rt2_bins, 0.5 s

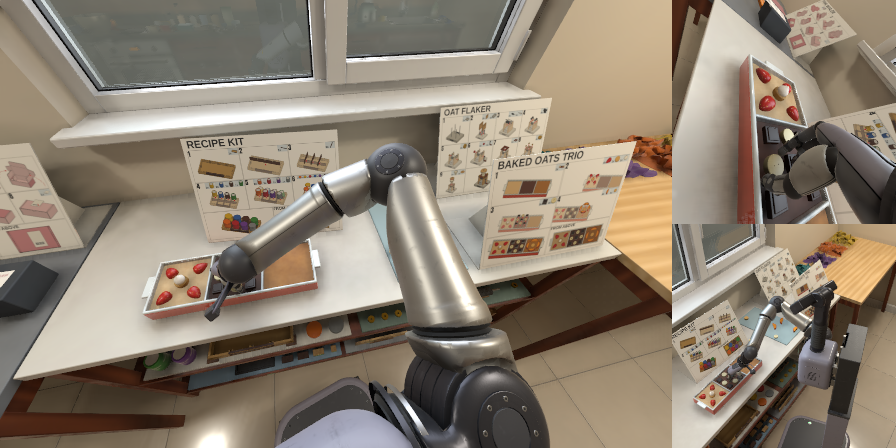R 454 87 50, 0 -1 -100, 86 51 0, 18, tips 12 18 105, 12 61 106, 6 37 59, -8 35 53. Base. Head -26 49. Camera 121 -34 567, 59 -28 -76, -43 -90 0

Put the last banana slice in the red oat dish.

0 131 97 161 129 128 101 199 128 128 128 128 128 128 128 128 129 128 128 129 128 128 128 128 128
